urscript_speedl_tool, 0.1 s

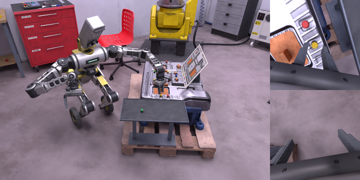R -417 892 1093, 4 89 -45, -100 0 -9, 110. L 218 1007 1423, 10 99 -10, -66 -1 -75, 34. Base. Camera 1505, 0 57 82, 100 1 0

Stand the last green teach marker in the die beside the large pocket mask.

speedl(in_tool([0.000, 0.000, 0.000, 0.00, 0.00, 0.00]), a=5) # right
rq_move(0) # right
speedl(in_tool([0.033, 0.122, -0.117, 0.00, -0.04, 0.04]), a=5) # left
rq_move(156) # left
set_base([0.000, 0.000, 0.00])
